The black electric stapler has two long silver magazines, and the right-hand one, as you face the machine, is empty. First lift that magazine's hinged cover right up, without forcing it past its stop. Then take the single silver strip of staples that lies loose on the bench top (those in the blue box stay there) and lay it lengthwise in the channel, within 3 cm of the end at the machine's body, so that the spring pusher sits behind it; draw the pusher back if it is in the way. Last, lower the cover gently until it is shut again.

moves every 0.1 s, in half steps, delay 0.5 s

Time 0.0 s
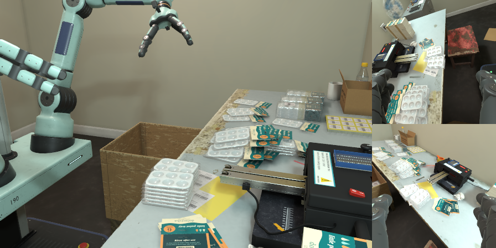C519 R435534420581550529539490409152t500408677i515590678m485590678e308498455 L484534562506564423406530517152t500592677i515409678m485409678e392499620

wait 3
Re500490500 Le498490501
R500502500e500482500 L500502500e498482501
Re499476498 Le498476501
Re501476497 Le498476501
Re501472497 Le498472501
Re501468497 Le498468501
Re503464496 Le499464503
Re505460496 Le501460502
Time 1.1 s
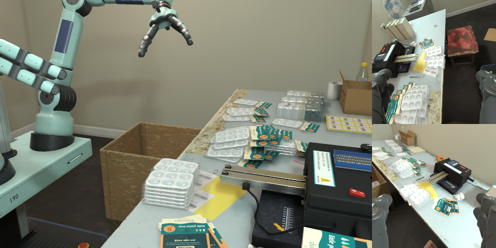C519 R435535420581550529539490409152t500408677i515590678m485590678e308495454 L484534562506563423406530517152t500592677i515409678m485409678e391495620

Re505458496 Le503458501
Re506458495 Le503458501
Re506458495 Le503460501
Re508458494 Le504460500
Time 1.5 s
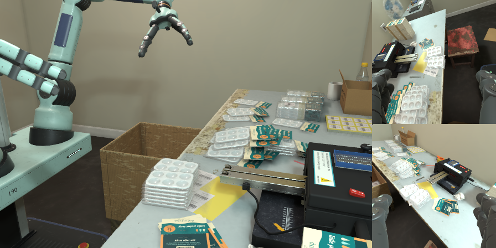C519 R435535420581550529539490409152t500408677i515590678m485590678e308489454 L484535562506563423406530517152t500592677i515409678m485409678e391489620

Re508458494 Le506460499
Re510458493 Le506460499
Re512458492 Le508460498
Re512458492 Le508460498
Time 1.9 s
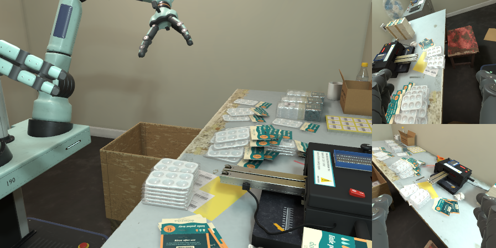C519 R435535420581550529539490409152t500408677i515590678m485590678e310480453 L484534562506563423406530517152t500592677i515409678m485409678e392480620

Re512458492 Le510460498
Re514458491 Le510460498
Re515460491 Le511462499
R500500500e514466491 L500498500e509468500
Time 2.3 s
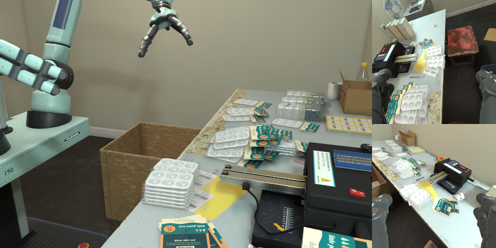C519 R435535420581550529539490409152t500408677i515590678m485590678e312471451 L484535562506563423406530517152t500592677i515409678m485409678e393471620

Re510472493 Le508474498
Re509478496 Le505480497
Re507484497 Le506484499
R500498500
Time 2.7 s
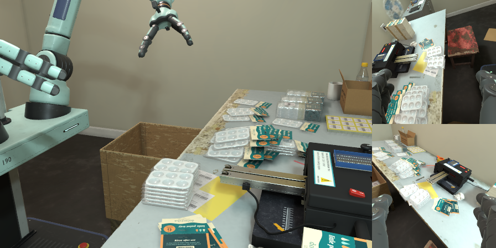C519 R435535420581550529539490409152t500408677i515590678m485590678e315462449 L484535562506563423406530517152t500592677i515409678m485409678e396463620

hold
hold
hold
hold
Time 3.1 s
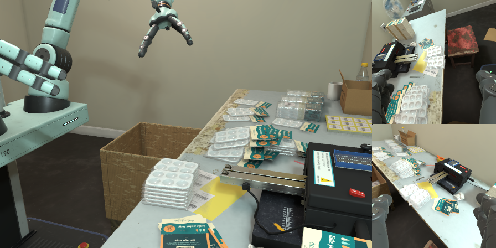C519 R435535420581550529539490409152t500408677i515590678m485590678e317457448 L484535562506564423406530517152t500592677i515409678m485409678e397458620

hold
hold
hold
hold
hold
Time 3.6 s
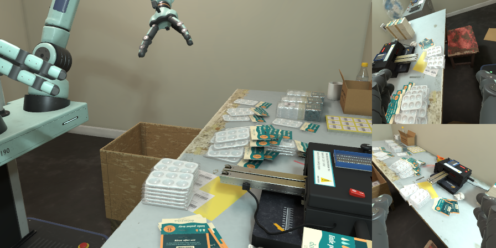C519 R435534420581550529539490409152t500408677i515590678m485590678e317457448 L484534562506564423406530517152t500592677i515409678m485409678e397458620

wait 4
R504502505500500504500t500501500i500499500m500499500 L507506492504496503500t500499500i500501500m500501500
R511506508502502508500t500504500i500496500m500496500 L515514484509494505500t500495500i500505500m500505500
R523512511502504514500t500508500i500492500m500492500 L524522471512490507500t500492500i500508500m500508500
R531516514502506519500t500510500i500490500m500490500 L531526463516486510500t500490500i500510500m500510500
R536518516502510519500t500510500i500490500m500490500 L538530458517482512500t500490500i500510500m500510500
R539518517502512519500t500509500i500490500m500490500 L540530454515482513500t500491500i500510500m500510500
R546516518501512517500t500507499i500490499m500490499 L540530454514482511500t500493500i500510500m500510500
R553518519502514514500t500506499i500490499m500490499 L542532454513480509500t500494500i500511500m500511500
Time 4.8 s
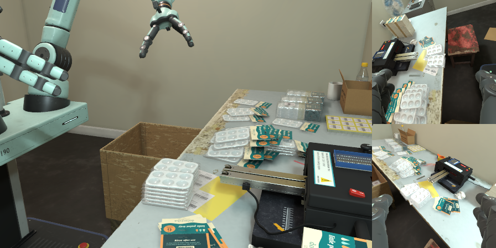C519 R436535421579554529539492408152t500411677i515587679m485587679e318457448 L487536560507567426405527515152t500589677i515413678m485413678e400458618

R556520520502516510500t500506500i500490500m500490500 L543534451513480509500t500494500i500511500m500511500
R555522518502516508500t500507500i500490500m500490500 L543534451514480511500t500494500i500511500m500511500
R554522521503514505500t500508500i500489500m500489500 L542536449512480512500t500493500i500511500m500511500
R552522522504514505500t500508500i500488500m500488500 L541538450511480510500t500492500i500511500m500511500
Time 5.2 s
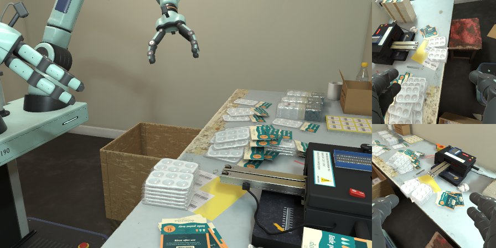C519 R444539425573564525533499406128t500424677i515574679m485574679e325456446 L495543551508575435401516506128t500576677i515426678m485426678e408460612

R552524522504514505500t500508500i500488500m500488500 L540540453511480510500t500492500i500511500m500511500e544512438
R550526523504514503500t500508500i500488500m500488500 L540540454513480509500t500491500i500512497m500512497
R550528523504514500500t500509500i500488500m500488500 L540542454513478509500t500491500i500512492m500512492
R549530525504514500500t500509500i500488500m500488500 L537544456511478510500t500491500i500512487m500512487
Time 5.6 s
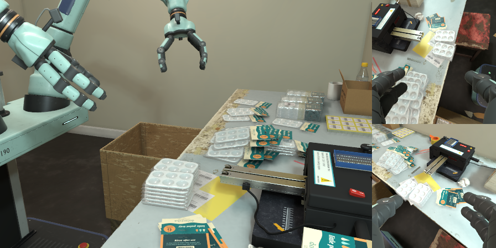C519 R456544428570569518522503403108t500431677i515561678m485561678e334457444 L504551541510582444401508493107t500569677i515439678m485439678e418463602

R549530524504514500500t500509500i500490500m500490500 L536542459511480508500t500491500i500510485m500510485
R549532524504512500500t500509500i500495500m500495500 L537544461512480507500t500491496i500509489m500509489
R548532522506514499500t500510500i500497500m500497500 L535544461512478507500t500490491i500509495m500509495
R548534522506516499500t500511500 L532542461511478508500t500489486i500510498m500510498
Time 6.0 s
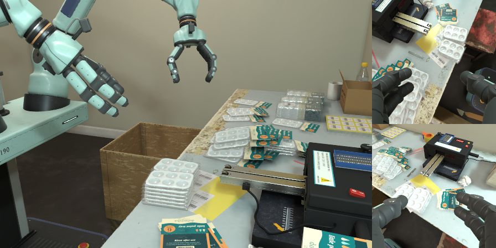C519 R467550433570570514512507401084t500441677i515547678m485547678e345457443 L513559531511588454402501479083t500559677i515453677m485453677e428467588

R548534522506516499500t500502500i500497500m500497500 L531542463511478508500t500490485i500505499m500505499
R549534519506516499500t500509498i500490498m500490498 L530544466511478506500t500490490i500505500m500505500
R550532516508516498500t500502500i500499500m500499500 L530544466511476506500t500492495
R549532515508516498500t500504500i500499500m500499500 L528542465510476506500t500493499
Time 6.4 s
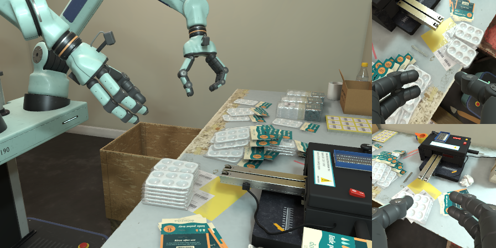C519 R478557438570570510503511401063t500452677i515537678m485537678e356459443 L521569523511592463407496464058t500547675i515467661m485467661e436474574

R551532514509516496500i500505501m500505501 L529542469509476505500t500494500
R551532518511516495500 L528544469508476503500t500495500
R549530515514516496500 L525544468506476504500t500496499i500502499m500502499
R550530516515516495500i500501500m500501500 L523544469506476504500t500499500i500500499m500500499
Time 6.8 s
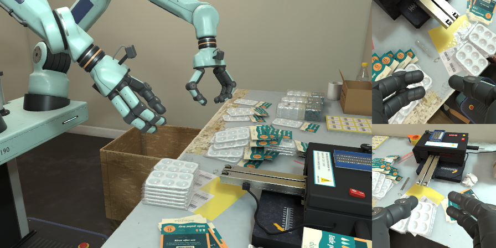C519 R488564442571570505491516402048t500461676i515531677m485531677e369463444 L527579515510596473415494448036t500534659i515475660m485475660e442484560

R548532517515514495500 L523544474506476504500t500499500i500499500m500499500
R544534514517510494500 L521544475506476504500i500499500m500499500
R540532514519508493500 L519544475504476505500
R537532513519508493500 L518544476504474503500
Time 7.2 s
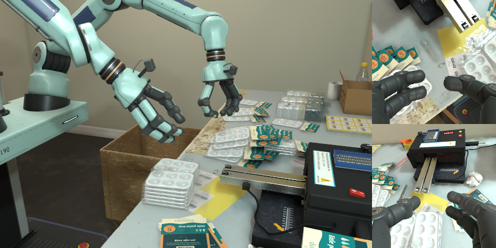C519 R499571445573568502480524405050t500463676i515535678m485535678e380469442 L533588508510598481426495433028t500526659i515476660m485476660e446496549

R532530512518506491500 L514546478503474501500
R528530509518504491500 L513546481504474500500
R521528503519502489500 L512544483504476500500
R519524502519500489500 L511544486504476500500
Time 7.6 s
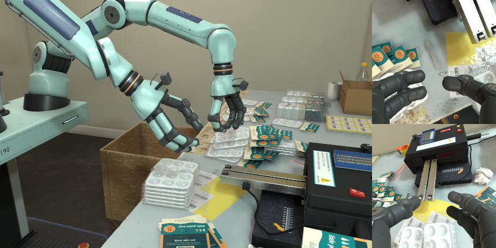C519 R509578449575566503472536411050t500463676i515535678m485535678e388479435 L538597503509599487439496421027t500525658i515476660m485476660e451511542

R512516497515500489500 L509536491504480500500
R507508497509500491500 L503526492502486499500
L501512497502492499500
R501500502503500496500
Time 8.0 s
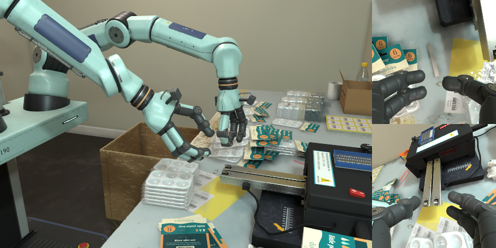C519 R516585451579561508471549418050t500463676i515535678m485535678e392492423 L541607498510599492455498411026t500525658i515476660m485476660e454525537

hold
R498500501500500500500
hold
hold
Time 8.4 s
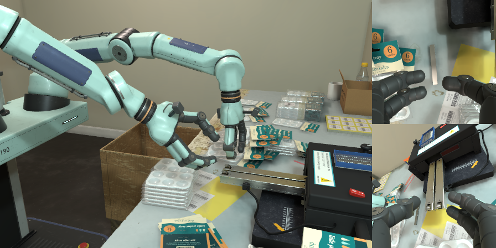C519 R518588451583555513474558423050t500463676i515535678m485535678e391502414 L542614497511599496467500405026t500525658i515476660m485476660e455533536

R514520496512498497500t500502500i500498500m500498500
R527540487523498492500t500505499i500496499m500496499
R538554478531500490500t500501500i500499500m500499500
R544550477532500489500t500503500i500496500m500496500e501636451
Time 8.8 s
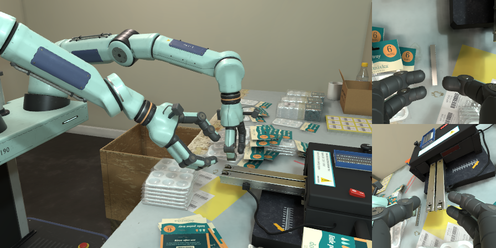C519 R518587451583554513474559423050t500463676i515535678m485535678e391503413 L542614497511599497468500405026t500525658i515476660m485476660e455534536

R540544486532500487500t500503501i500496501m500496501e500636462
R532536492528500489500e493628470
R522526499523500492500t500504500i500495500m500495500e494598483 L500500500
R514516507514500493500t500502499i500498499m500498499e497566493 L500500500
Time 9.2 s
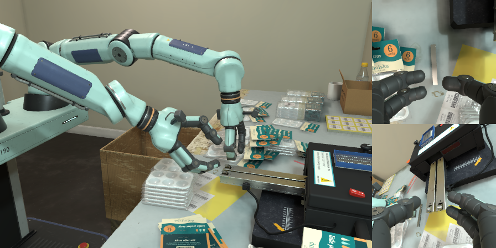C519 R522593450585550519476567430045t500466676i515533678m485533678e391519405 L542614497511599497468500405026t500525658i515476660m485476660e455534536

R509508515t500510497i500492498m500492498e505536497
R507504519t500502500i500498500m500498500
R506500517t500504499i500496499m500496499
R508500521t500500501i500499500m500497500
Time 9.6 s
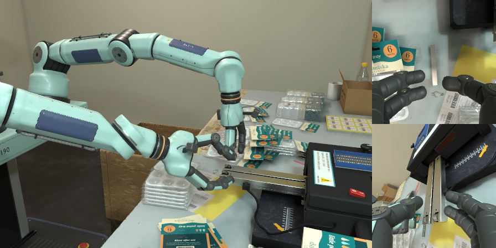C519 R530601447588539529481582446039t500469677i515530678m485530678e391543400 L542614496511599497468500405026t500525658i515476660m485476660e455534536

R507494519
R505488520m500497500
R507486519t500498501i500502501m500498501
R507484519m500495500
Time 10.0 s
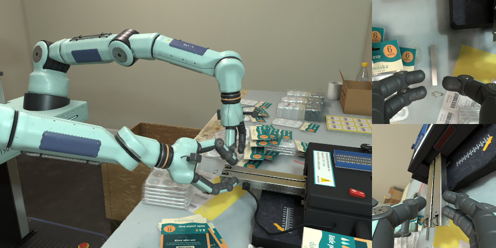C519 R532603449589536530483584449029t500474675i515525677m485527678e392547400 L542614496511599497468500405026t500525658i515476660m485476660e455534536

R506482517m500491500 L500500500
R505480515m500488498
R503476512m500484497
R502472510m500480496
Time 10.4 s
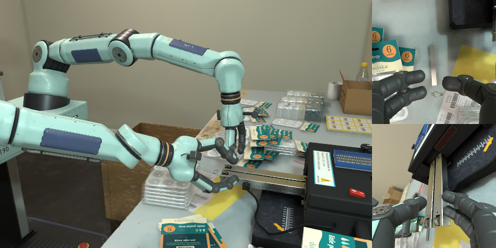C519 R532602450588536529483584448030t500475676i515523677m485531678e393545401 L542614496511599497468500405026t500525658i515476660m485476660e455533536

R508466507507500497500m500479495
R514454502512500497500m500477494
R518446505m500480494
R520438510505500496500
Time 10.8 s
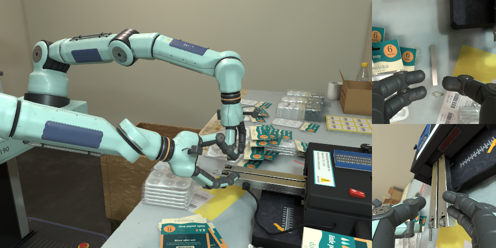C519 R532598450588537529482584448036t500473677i515525678m485537681e393541401 L543614497511599497468500405026t500525658i515476660m485476660e455533536

R523434511502502495500
R527432511502504495500
R534432506500506496500m500493499
R536436492500508496500t500499500i500501500m500500501 L500500500
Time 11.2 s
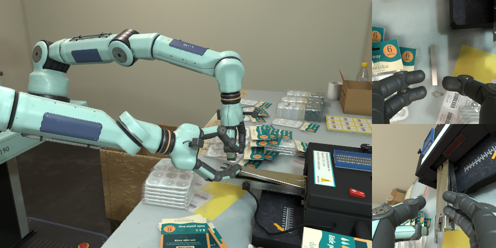C519 R534590448589535530483586452029t500473677i515525678m485524677e393537401 L542614496511599497468500405026t500525658i515476660m485476660e455534536

R536440488500508496500t500497500i500503500m500505502 L498500496
R536444488498508496500t500499500i500501500m500505502 L498500496
R536452488498508496500t500497500i500503500m500510502
R533458491498506496500t500501500i500501500
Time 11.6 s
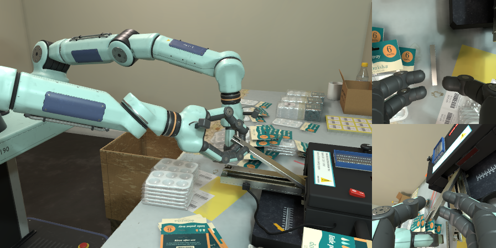C519 R539578450590532528484586452024t500473677i515525678m485514674e396528406 L543614497511599497468500405026t500525658i515476660m485476660e455534537

R530468493499504498500t500497500i500504500m500511501
R527472496499504498500t500499500i500501500m500507501 L500498500
R522480499t500496500i500503500m500509501 L501498502
R515484499t500494500i500506500m500511500 L501500502
